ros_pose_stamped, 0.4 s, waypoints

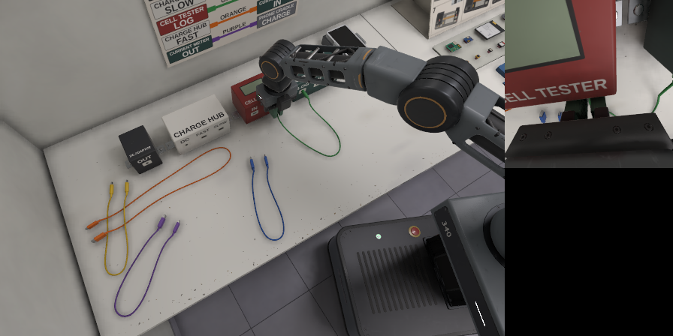R 494 -448 47, -1 0 -100, -93 -36 1, 8. Base. Camera 619 73 793, -5 -42 -90, -99 13 -1
pose: {position: {x: 0.4939, y: -0.4476, z: 0.0472}, orientation: {x: 0.824, y: -0.566, z: -0.004, w: 0.000}}
gripper: {position: 0.0084}
base: {forward: 0.0000, left: 0.0000, turn_left: 0.000}

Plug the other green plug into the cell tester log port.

pose: {position: {x: 0.4944, y: -0.4496, z: 0.0481}, orientation: {x: 0.824, y: -0.566, z: -0.002, w: 0.002}}
gripper: {position: 0.0202}
